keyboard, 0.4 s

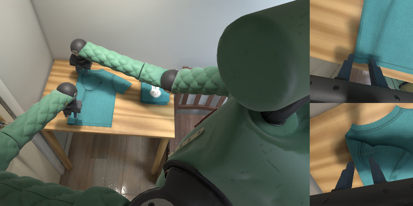R -302 1081 875, -9 99 5, 99 10 -12, 34. L -311 1080 590, -11 99 0, 99 11 -2, 34. Base. Camera 1139, 9 84 54, 99 -11 0

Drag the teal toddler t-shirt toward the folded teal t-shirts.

R> a13 f14 w6 k2 q4 l7 L> a10 f15 w1 l7
